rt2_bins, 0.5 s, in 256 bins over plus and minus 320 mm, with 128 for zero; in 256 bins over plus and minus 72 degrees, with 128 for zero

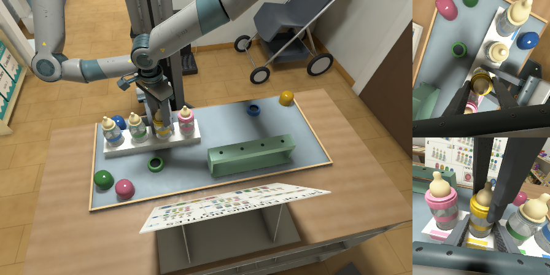R 511 27 68, 84 14 -53, 16 -99 0, 57. L 512 27 133, 0 0 -100, -78 -62 0, 56. Base. Camera 1077 115 764, -59 8 -80, 12 99 1

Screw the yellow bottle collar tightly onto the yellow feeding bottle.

0 128 128 128 128 128 128 148 128 128 128 128 129 105 162 128 128 128
